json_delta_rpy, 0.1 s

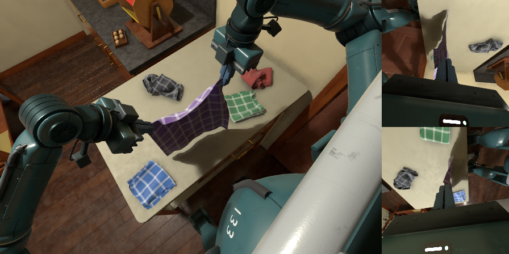R 393 -143 1118, 5 19 -98, -100 -2 -6, 2. L 393 98 1116, 8 -49 -87, 100 2 8, 2. Base. Camera 153 85 1505, 41 -17 -90, -56 -83 -9

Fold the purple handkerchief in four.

{"right": {"position": {"x": -1.2, "y": -0.2, "z": -1.3}, "rotation": {"roll": -1.3, "pitch": 0.2, "yaw": -0.5}, "grip": 0.00}, "left": {"position": {"x": -1.0, "y": 0.2, "z": -1.3}, "rotation": {"roll": -0.3, "pitch": 0.4, "yaw": -0.1}, "grip": 0.05}}
